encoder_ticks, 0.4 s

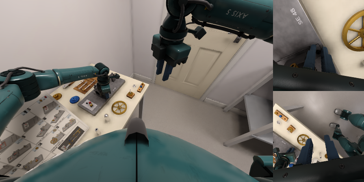R joints 101 33 -83 109 -76 99 -40, 395 -93 343, -1 0 -100, -88 -47 1, 28. L joints 73 28 -99 68 -100 73 -26, 530 196 40, -3 7 -100, -94 -34 0, 14. Torso joints 490. Base. Head 0 50. Camera 106 0 593, 64 0 -77, 0 -100 0
3194,2419,1109,3288,1178,3177,1595,28,2879,2367,918,2826,910,2876,1750,14,490,0,0,2048,2049,2618

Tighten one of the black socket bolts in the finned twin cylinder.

3194,2418,1108,3287,1178,3177,1594,28,2889,2376,901,2854,900,2859,1545,0,490,0,0,2048,2049,2618
